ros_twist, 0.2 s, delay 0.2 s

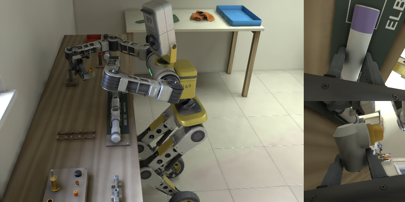R 462 -155 124, -38 87 -31, -13 28 95, 40. L 300 -68 32, 0 1 -100, -100 10 0, 32. Base. Camera 428 1506 953, -18 -83 -52, -98 20 2

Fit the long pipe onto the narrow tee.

right_twist: {linear: {x: 0.000, y: 0.000, z: 0.000}, angular: {x: 0.00, y: 0.00, z: 0.00}}
right_gripper: {position: 0.001}
left_twist: {linear: {x: 0.003, y: -0.004, z: -0.001}, angular: {x: -0.05, y: -0.01, z: 0.00}}
left_gripper: {position: 0.043}
cmd_vel: {linear: {x: 0.000, y: 0.000}, angular: {z: 0.00}}
